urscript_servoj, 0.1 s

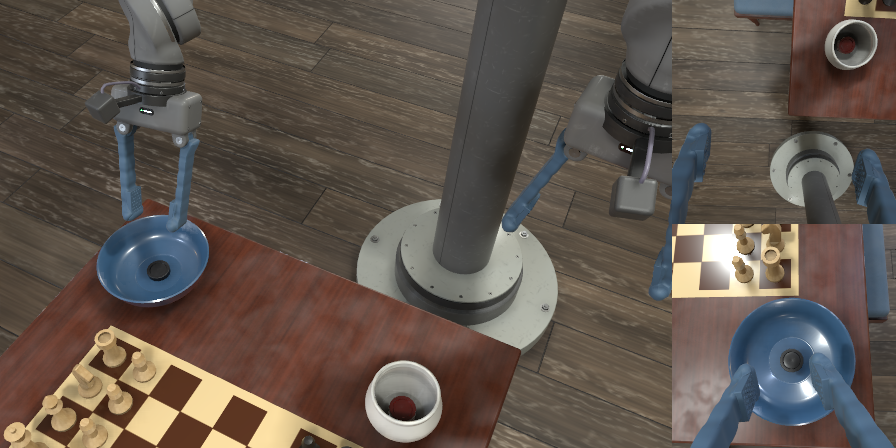R joints 69 29 -78 73 81 -72 46, 724 -151 113, 42 15 -89, 34 -94 0, 46. L joints 84 49 -75 85 129 -125 84, 589 330 278, 0 0 -100, 7 -100 0, 124. Camera 1019 373 746, -51 -39 -76, -61 79 0
servoj([1.2039, 0.5030, -1.3683, 1.2678, 1.4111, -1.2614, 0.7995]) # right
rq_move(160) # right
servoj([1.4724, 0.8509, -1.3040, 1.4912, 2.2549, -2.1842, 1.4640]) # left
rq_move(0) # left

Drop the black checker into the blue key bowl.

servoj([1.2702, 0.5997, -1.3664, 1.4727, 1.4960, -1.3971, 0.9370]) # right
rq_move(78) # right
servoj([1.4729, 0.8504, -1.3046, 1.4913, 2.2546, -2.1848, 1.4648]) # left
